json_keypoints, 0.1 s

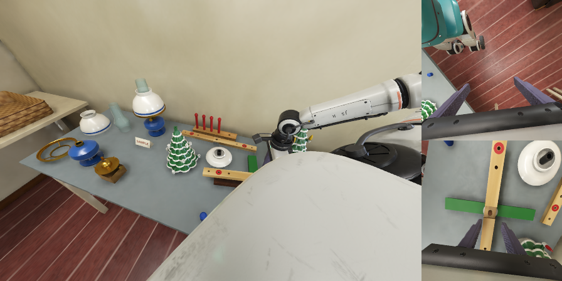R 197 -470 99, 0 0 -100, 59 -81 0, 56. L 299 300 361, 0 0 -100, 0 100 0, 128. Base. Head -46 43. Camera 127 -59 605, 51 -52 -68, -72 -70 0
{"right": {"points": [197.4, -469.8, 219.2, 174.9, -439.3, 99.2, 219.1, -500.6, 99.1]}, "left": {"points": [299.2, 300.0, 480.6, 299.3, 374.1, 360.6, 299.2, 226.1, 360.6]}, "base": [0.0, 0.0, 0.000], "head": [-0.799, 0.752]}

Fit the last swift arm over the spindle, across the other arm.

{"right": {"points": [238.5, -481.5, 241.6, 220.7, -455.8, 121.6, 255.9, -507.5, 121.6]}, "left": {"points": [299.5, 299.8, 480.6, 299.6, 373.8, 360.6, 299.5, 225.8, 360.6]}}
